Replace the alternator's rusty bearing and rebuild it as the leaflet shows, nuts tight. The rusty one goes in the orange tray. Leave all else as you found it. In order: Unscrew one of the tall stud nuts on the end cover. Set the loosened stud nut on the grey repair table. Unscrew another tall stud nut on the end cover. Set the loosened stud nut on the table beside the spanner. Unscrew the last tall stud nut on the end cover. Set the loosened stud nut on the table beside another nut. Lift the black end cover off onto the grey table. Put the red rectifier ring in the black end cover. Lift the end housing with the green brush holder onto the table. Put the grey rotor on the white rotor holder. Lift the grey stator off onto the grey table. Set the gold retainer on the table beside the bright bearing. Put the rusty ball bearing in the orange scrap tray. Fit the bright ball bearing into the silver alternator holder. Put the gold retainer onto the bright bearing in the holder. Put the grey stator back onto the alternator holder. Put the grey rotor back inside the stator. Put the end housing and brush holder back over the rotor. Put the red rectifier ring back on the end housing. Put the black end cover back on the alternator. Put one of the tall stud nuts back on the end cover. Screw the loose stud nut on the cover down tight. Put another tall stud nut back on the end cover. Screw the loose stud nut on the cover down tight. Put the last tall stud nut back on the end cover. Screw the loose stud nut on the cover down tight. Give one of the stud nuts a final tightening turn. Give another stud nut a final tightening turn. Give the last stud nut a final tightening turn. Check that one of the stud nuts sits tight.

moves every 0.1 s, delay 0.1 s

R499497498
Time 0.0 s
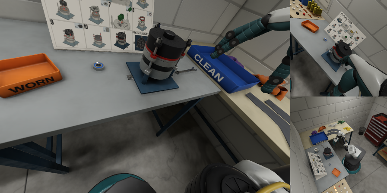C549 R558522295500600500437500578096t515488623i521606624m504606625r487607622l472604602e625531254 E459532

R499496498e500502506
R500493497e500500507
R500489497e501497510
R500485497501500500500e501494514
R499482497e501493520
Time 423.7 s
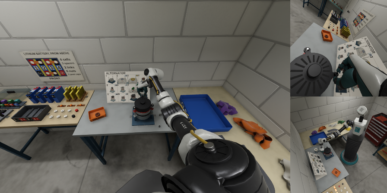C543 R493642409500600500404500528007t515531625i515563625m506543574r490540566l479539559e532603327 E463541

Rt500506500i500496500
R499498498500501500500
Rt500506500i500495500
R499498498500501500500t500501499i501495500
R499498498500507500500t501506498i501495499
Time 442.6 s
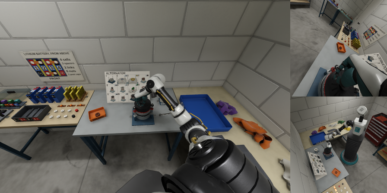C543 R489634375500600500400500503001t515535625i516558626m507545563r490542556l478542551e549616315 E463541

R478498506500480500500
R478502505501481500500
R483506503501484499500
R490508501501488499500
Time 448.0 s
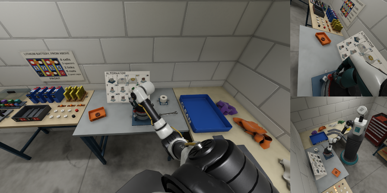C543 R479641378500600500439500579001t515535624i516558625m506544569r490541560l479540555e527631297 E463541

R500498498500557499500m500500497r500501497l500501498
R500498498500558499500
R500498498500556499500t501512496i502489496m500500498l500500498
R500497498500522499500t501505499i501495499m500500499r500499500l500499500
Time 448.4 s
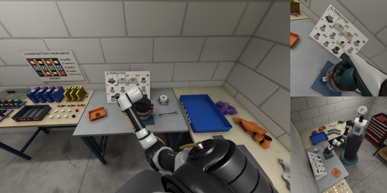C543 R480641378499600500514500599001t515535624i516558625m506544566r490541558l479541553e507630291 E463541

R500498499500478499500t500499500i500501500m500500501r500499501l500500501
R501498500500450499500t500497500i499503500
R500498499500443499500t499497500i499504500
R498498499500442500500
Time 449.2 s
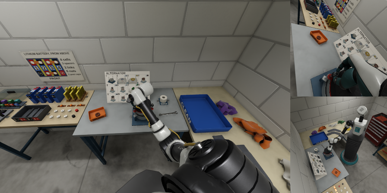C543 R479641378501600500419501559007t515531625i516562626m506544568r491540560l479539555e536626305 E463541

R499497498499441501500m500500502r499500504l500500503
R499497498499445501500t500506500i500495500m500499505r500500505l500500503
R498496499500455501500m500499505l500500502
R498497498500475501500t500506500i500494500
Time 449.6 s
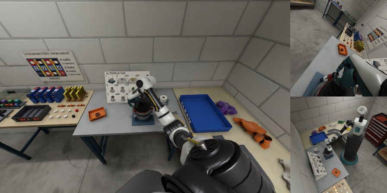C543 R479641378501600500401501486004t515533625i515561626m506544572r490540565l479539559e533616317 E463541

R499498498500502500500t500503499i500497499
R500498498500526500500t500510496i501492497m500500498r500500498l500500498
R501499498500545500500t501515494i502488495m500500497r500500497l501500497
R501498499500555500500t502516494i502487495m500500497
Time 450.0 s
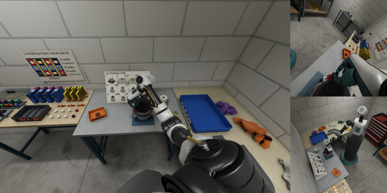C543 R479641378501600500400501496001t514535624i516559626m506544573r490540565l479539559e537620313 E463541

R500498499500558500500t503515495i503486495m500500497r500500497l501501497
R500498499501558500500m500500497r500500497
R500498499501556500500m500500497l500500498
R499498499501556500500m500500497r500500497l500500498
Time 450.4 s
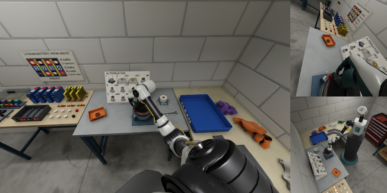C543 R479641378500600500427500569000t514536624i517559626m506544569r490540561l479540555e531630300 E463541

R500498499500556500500
R500498498500556499500i501486495m500500497r500501497l500501498
R500498498500558499500
R499498498500552499500t502511497i501489497l500500499
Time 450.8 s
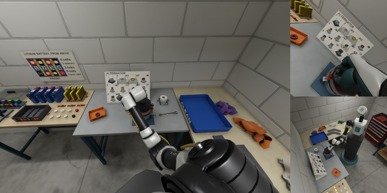C543 R480641378499600500497500600001t515536624i517558626m506544566r491541558l479540553e510631291 E463541

R499497499500513499500t501504499i501496499m500500501r500499501
R499498500500471499500t500499500i501501500l500499501
R501498500500447499500t500497500i500503500
R500498499500442500500i500504500m500500501
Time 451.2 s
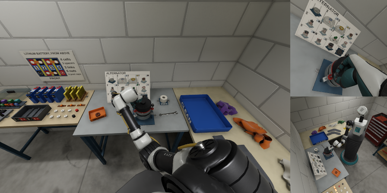C543 R480641378500600500501500600003t515533625i517559626m506544566r491540559l478540553e514632292 E463541

R499498499500442500500
R498498498500443500500
R497498498500443500500t500499500i499501500m500500503r500500502l500500502
R497498498500443501500m500500505r500500504l501499502
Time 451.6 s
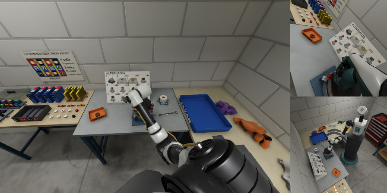C543 R480641378501600500429501571006t515532624i517562626m506544567r491540559l478540554e533628303 E463541

R498497498500442501500m500500502r500499503l501499503
R499497498499441501500i499500500m500500502r500500502l501499503
R499497498499447501500m500500502r499500502l500500502
R499497498499457501500l500500502
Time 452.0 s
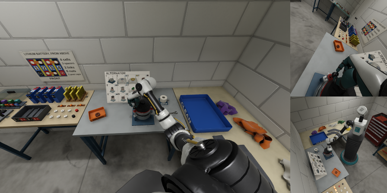C543 R479641378501600500400501499007t515531624i516563626m507544571r491540563l479538557e534618315 E463541

R499497498500473501500m500500502r500500502
R499497498500488501500m500500502r500500502l500500501
R500498498l500501501
hold
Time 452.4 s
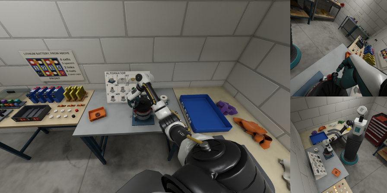C543 R479641378500600500406500467007t515531624i516563626m507544574r490540565l479538559e531614319 E463541

hold
R500498499500501500500t500505500i500494500
hold
R500499498500501500500t500505500i500493500
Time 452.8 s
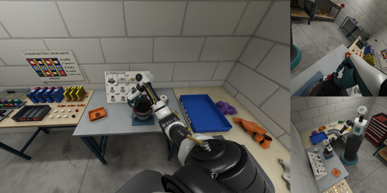C543 R479641378500600500405500467004t515533625i515560626m507544574r490540566l479539559e530614319 E463541

R500499498500503500500t501502499i501497499
R500499498500513500500t501507498i501492497m500500499r500501499l500500499
R500499499500525499500t502513496i502487495m500500497r500500497l500500497
R501499499500540499500t502516495i502485495l501500497
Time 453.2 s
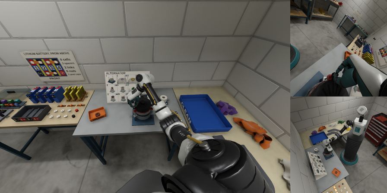C543 R479641378500600500402500479002t514534624i516558626m507544574r490540565l478539559e534617316 E463541

R501498499500551500500m500500497r500500497
R500498498501556500500i503485494m500500497r500500497l501501498
R500499499501558500500i503484494m500500497l501501498
R500499499500556500500m500500497r500500497l500500498
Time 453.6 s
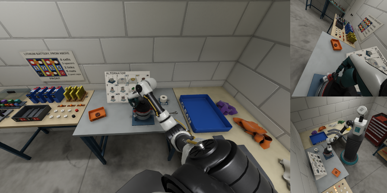C543 R479641378500600500412500547001t514535624i516558626m507544570r490540561l479540555e535627304 E463541

R500498499500555500500m500500497l500500498
R500498498500555500500m500500497r500501497l500500498
R500499498500556499500
R500499498500558499500t503514495m500500497l500501498
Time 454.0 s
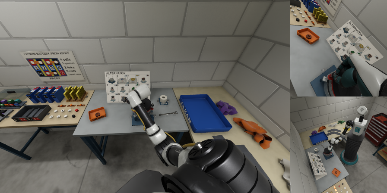C543 R480641378499600500469500595001t514535624i516558626m507544566r490540558l479540553e518632293 E463541

R500499498500559499500i502485495
R500498498500531499500t501507498i501493498m500500499l500500499
R500498499500486498500t499500500i500501500m500500502l500499501
R501499500500454499500t500497500i500502500m500500502
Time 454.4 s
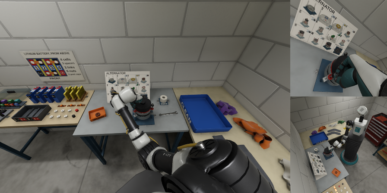C543 R480641378499600500525500597001t515535624i516558626m507544564r490541557l478541551e508630291 E463541

R500498499500443500500t500496500i500504500
R499498499500442500500
R498498499500443500500
R497498498500444500500i499502500m500500502r500500503l501500502
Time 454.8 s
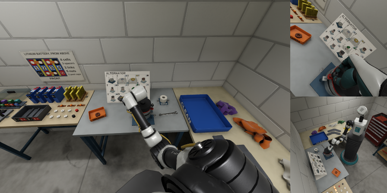C543 R480641378501600500451500587007t515531624i516562626m507544566r490541557l478540552e527631298 E463541

R497497498500443501500r500499503l500500502
R498497498500442501500i499500499m500500502l501499505
R499497499499441501500m500500502r500500505l500499504
R499497499499443501500t500505500i500494500m499500507r500500506l501499505
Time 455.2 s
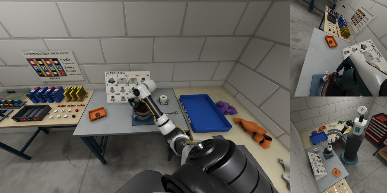C543 R479641378501600501404501527008t515530624i516563625m507544568r490540561l479539556e537622311 E463541

R498497499500453501500i500496500l500500503
R499497498500470501500t500505500i500495500
R500497497500497501500t500501499m500500501
R500498498500522500500t501507498i501492498m500500499r500500499l500500499
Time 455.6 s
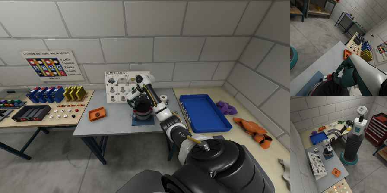C543 R479641378500600500404500472003t515533625i516559626m506544574r490540566l479539560e532616317 E463541

R501498498500542500500t501513496i502488496m500500497r500500497l501500497
R501498499500553500500t503516495i503485494
R500498499500557500500t502514495m500500497r500500497l501501497
R500498499500558500500t502514495i502484494m500500497r500500497l501500497
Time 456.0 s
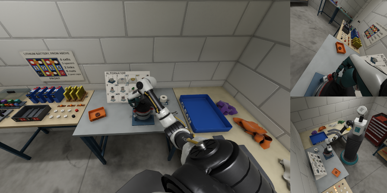C543 R479641378501600500405501531001t514536624i516559626m506544572r491540563l479539557e537625307 E463541

R500498498501557500500m500500497
R500498498501556500500m500500497r500500497l500500498
R500497499501556500500m500500497r499500497l500500498
R500498499500557499500
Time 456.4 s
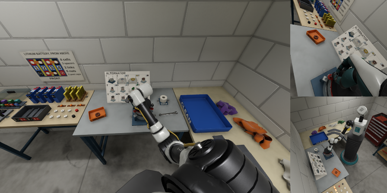C543 R480641378499600500454500589001t515535624i516558626m506544568r491540560l479539554e522632295 E463541

R500498498500559499500t503514496m500500497r500501498l500501498
R500498498500557499500t502512496i502488496r500501499
R500497498501523499500t501505499i501495499m500500499l501500500
R500497499501478499500t499499500i500501500m500500502r500499501l500499501
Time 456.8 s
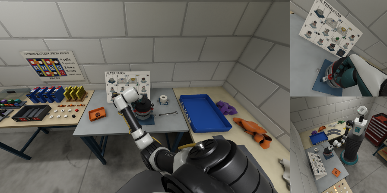C543 R480641378499600500527501596001t515535624i516558626m506545565r490540558l479540552e506630291 E463541

R500498499500451499500t500497500i500503500
R500498499500443499500t499497500i499503500
R499498499500443500500
R498498499500443500500i500502500
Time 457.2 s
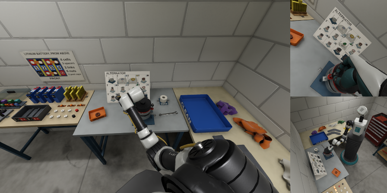C543 R480641378501600500465500594006t515532624i515561626m506545567r490539559l478539553e524632296 E463541

R497498498500444500500m500500502r500500502l501500502
R498498498500443501500
R498497498499442501500m500500502l500500503
R499497499499441501500m500500502r500500502l500500503
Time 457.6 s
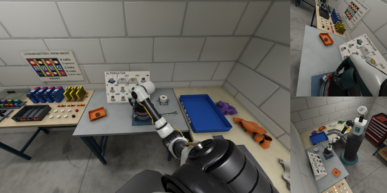C543 R479641378501600500409501542007t515531624i516562626m506545569r491539561l479539555e537624309 E463541

R499497499500445501500t500506500i500494500m500499505r500501505l500500504
R499497499500456501500
R499497498500476501500i500493500
R500498498499501500500t501503499i501495499
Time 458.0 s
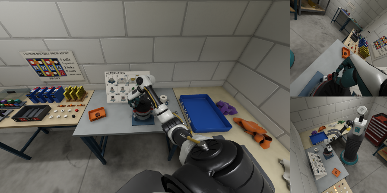C543 R479641378500600501403500475003t515534625i515559626m506544574r491540565l479539559e532615318 E463541

R500498498500526500500t501509497i502491497m500500498r499500499l500500499
R501499498500546500500t502515495i503486495m500500497r500500497l500500497
R501498498500555500500t502516495i502485494m500500497l501500497
R500498498500558500500t502516495i502483494m500500497r500500497
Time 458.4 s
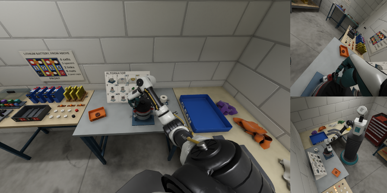C543 R479641378501600500401501515001t514535624i517558626m506544572r490540563l479539557e538623310 E463541

R500498499501557500500t503515495m500500497r500500497l501501498
R500498499501556500500m500500497l500501498
R500498499501557500500m500500497r500500497l500500498
R500498499500557500500m500500497l500500498
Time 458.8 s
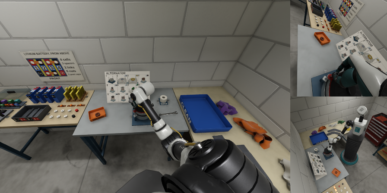C543 R479641378500600500441500581001t515535624i516558626m506544569r490540560l479540555e526631297 E463541

R500498498500558499500m500500497r500501497l500501498
R500498498500559499500
R500498498500553499500t501512497i502488496m500500498l500500499
R500498499500514499500t500504499i501496499m500500501r500499501l500499500
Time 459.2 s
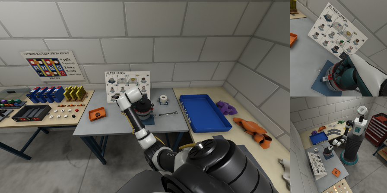C543 R480641378499600500516500599001t515535625i516558626m506544565r491541557l479541552e507630291 E463541

R500498499500472499500t500499500i500501500l500499501
R500498499501447499500t501497500i500503500
R500498499501442500500t500496500i499505500
R499498499500443500500t499496499i499506499m500499503r500500503l500500503
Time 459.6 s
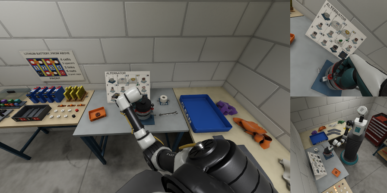C543 R480641378500600500481500598005t516532625i516560626m506544567r491540558l478540553e520632294 E463541

R498498498500444500500t499498499i499503499m500499505r500500504l500500504
R497497498500443500500t500500499m500500505r500499503l501499503
R497498498500442501500t500501500i500499500m500500504r500500502l501499503
R498497499499442501500r500500502l500500502
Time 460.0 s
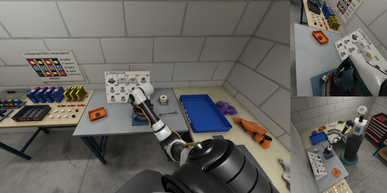C543 R479641378501600500417501556009t515530624i515564625m507543572r491539562l479539557e536626306 E463541

R499498499499441501500m500500502l500500502
R499497499500447501500r499500502
R499497498500457501500
R498497497500474501500
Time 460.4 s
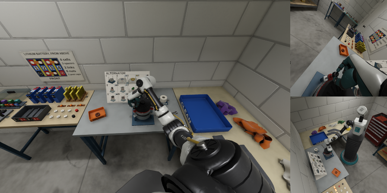C543 R479641378501600500401501483007t515530624i515563625m507543574r490539565l479539559e532616317 E463541

R499497498500488501500r500501501
hold
hold
hold
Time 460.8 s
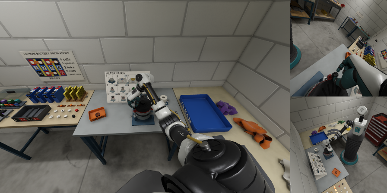C543 R479641378500600500406500467008t515530624i515563625m507543574r490540566l479539559e531614319 E463541

Rt500505500i501495500
R499498499500501499500
R499498498500502499500t500505500i501495500
R500498498500504500500t500501500i500499500
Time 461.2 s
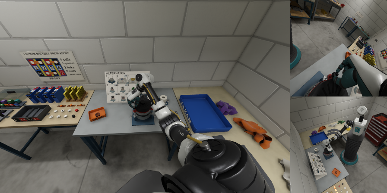C543 R479641378500600500405500468003t515533625i516559626m507543574r490540566l479539559e530615319 E463541

R500499498500512501500t501506498i501494498m500500499
R500499499500524500500t501512496i501489496m500500497r500500497l501501498
R501499499500540500500t502515495i502486495
R501499499500551500500m500500497r500500497l501500497
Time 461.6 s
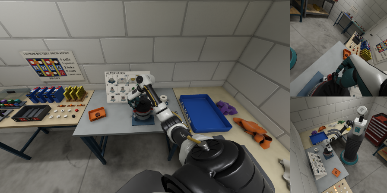C543 R479641378500600500400500491001t515534624i516558625m507543572r490540564l479539558e536619314 E463541

R500498498501557500500m500500497r500500497l500500498
R500498499500558500500i503486495m500500497l500500498
R500498499500555500500m500500497r500500497l500500498
R500499499500555500500
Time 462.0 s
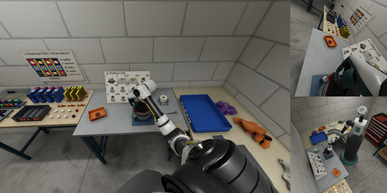C543 R479641378500600500423500564001t515535624i517558626m507544569r490540561l479540555e532629301 E463541

R500499498500555499500i501486495m500500497r500501497l500501498
R500499498500556499500
R500499498500557499500m500500497r500501498l500501498
R500499498500558499500i501487495
